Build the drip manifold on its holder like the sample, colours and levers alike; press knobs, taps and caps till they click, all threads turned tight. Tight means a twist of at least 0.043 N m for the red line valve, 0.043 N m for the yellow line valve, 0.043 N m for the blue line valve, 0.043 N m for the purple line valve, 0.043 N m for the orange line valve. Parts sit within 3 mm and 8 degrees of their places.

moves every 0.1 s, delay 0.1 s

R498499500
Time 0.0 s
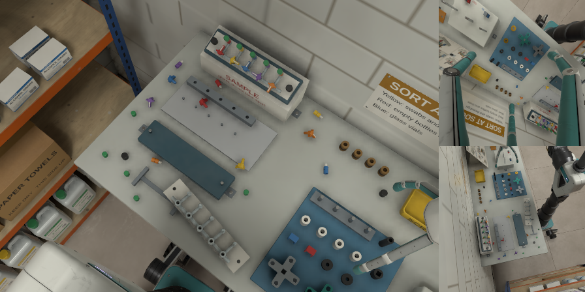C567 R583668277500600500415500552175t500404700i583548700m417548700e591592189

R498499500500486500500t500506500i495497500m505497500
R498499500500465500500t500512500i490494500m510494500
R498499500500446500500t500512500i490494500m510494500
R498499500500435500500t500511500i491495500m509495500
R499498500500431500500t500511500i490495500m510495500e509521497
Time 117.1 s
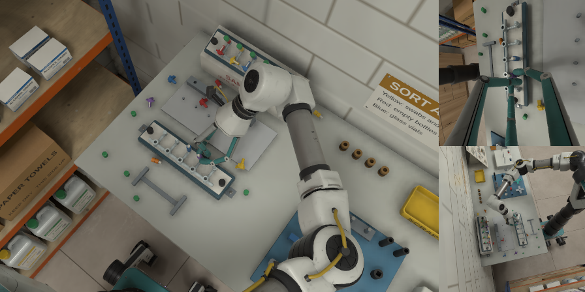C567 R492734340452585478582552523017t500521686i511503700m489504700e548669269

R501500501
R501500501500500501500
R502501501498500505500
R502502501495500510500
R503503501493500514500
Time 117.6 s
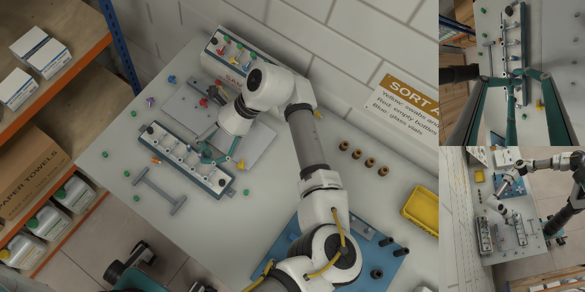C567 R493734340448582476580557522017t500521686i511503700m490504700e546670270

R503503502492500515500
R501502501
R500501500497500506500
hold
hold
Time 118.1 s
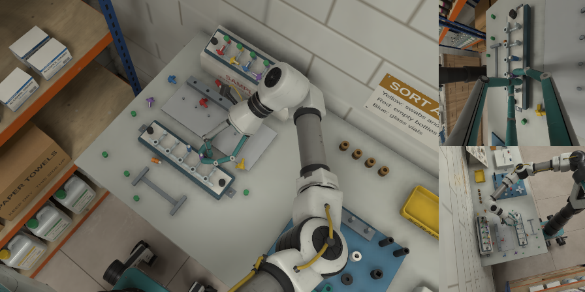C567 R493735340437572470571569517017t500521686i511503700m490504700e543673273

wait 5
Ri503502499m497502499
hold
hold
Ri504503500m496503500
Ri504504501m496503501
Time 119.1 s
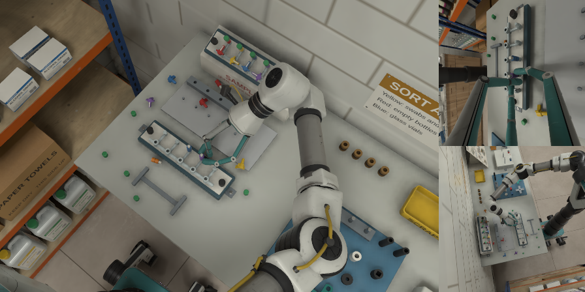C567 R493735340437572470571569517021t500521686i514505699m487506699e543673273

Ri504505501m496504501
Ri503504500m496503500
hold
hold
hold
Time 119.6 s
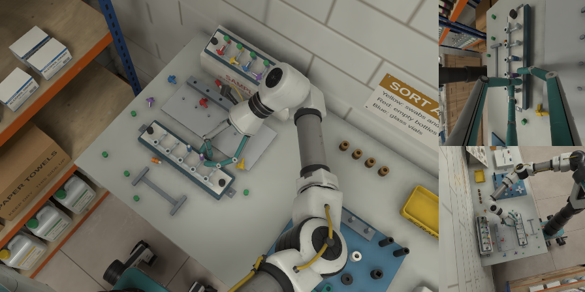C567 R493735340437572470571569517031t500521686i519510699m481511700e543673273

Ri500501500
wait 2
R498487500
R498478500
R499478500
R498487499
hold
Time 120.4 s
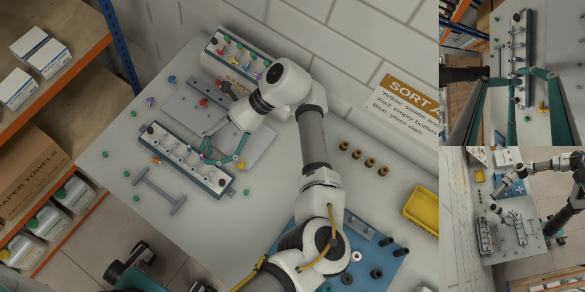C567 R493729340437572470571569517031t500521686i519511699m481511700e544671273

hold
hold
R497492499510491495500t500468513i495497500m505497500
R495486498520482490500t500461514i497498500m504498500
R494484497526475485500
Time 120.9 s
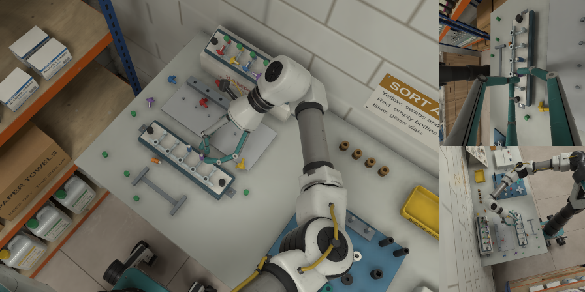C567 R493728340443577472572564529015t500494697i516509699m484509700e546669272

R493488496527472484500
R493492497526470483500
R493495497524469482500
R493496497522468481500
R492499496520467480500
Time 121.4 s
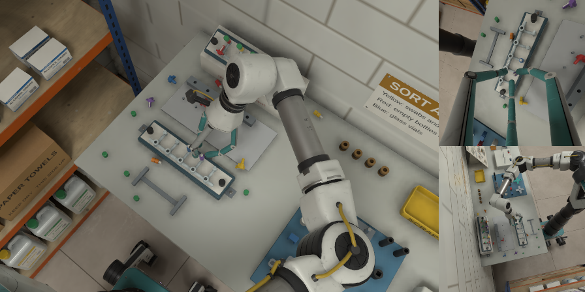C567 R493726340473595486560528575023t500482700i516509699m485509700e550661269

R492505496517467479500
R493513497514469480500
R494520498509478485500
R496523499
R498517499
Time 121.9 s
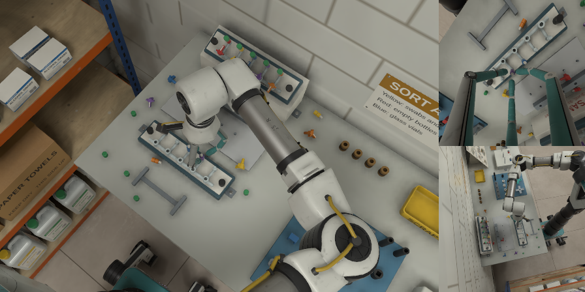C567 R492733340500600500530500595023t500482700i516509699m485509700e550658272

hold
hold
hold
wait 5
R498500501t500505500i496498500m504498500
R498501502
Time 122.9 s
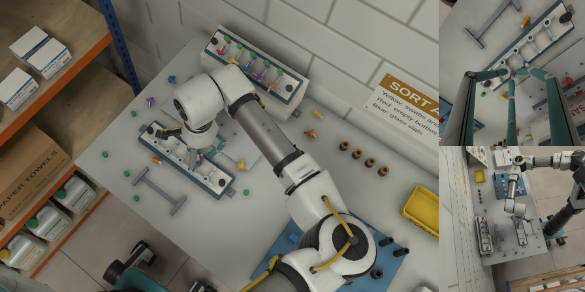C567 R493734340500600500530500595022t500483700i515509699m485508700e550659272

Rt500505500i496498500m504498500
Rt500504500i496498500m504498500
R499500500t500505498i494497498m506496498
Rt500512495i485491494m515491494
Rt500515494i482489492m519488491
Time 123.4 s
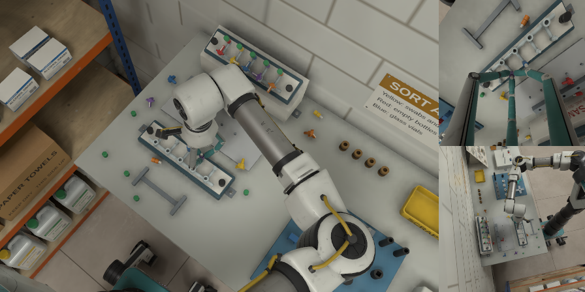C567 R493735340500600500530500595008t500490698i509505699m491506699e549659272

Rt500511496i488493495m514491494
Ri488493495
hold
R499499500500512499500
R499499499500533499500
R499499499500552500500
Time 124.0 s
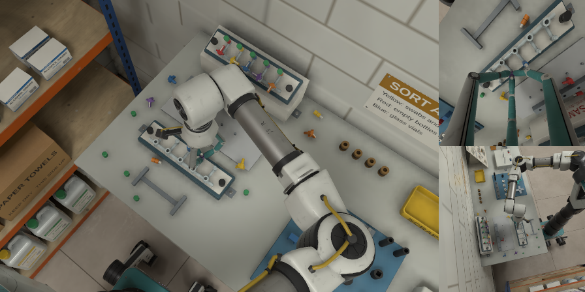C567 R493735340500600500536500593008t500490698i509505699m491506699e549660272

R499499500500563500500
R499499500500567500500t500511496i486493494m515490493
R498499500500569500500t500513495i484492493m517489492
R498499499500570500500t500515495i482490492m519488491
R498499499500570500500t500516494i480489491m520487490
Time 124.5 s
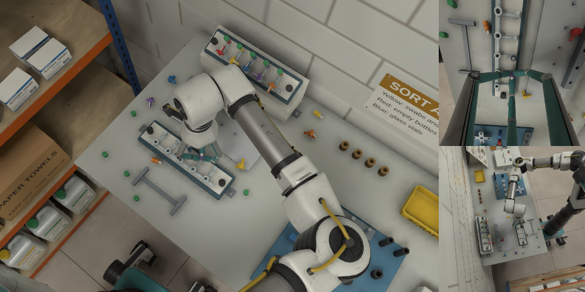C567 R493735340500600500595500530007t500490698i508505698m491506699e548664271

R499499500500569499500
R499499500500569499500t500515494
R498499500500569499500e496516496
R498499499500570500500
R498499499500570500500
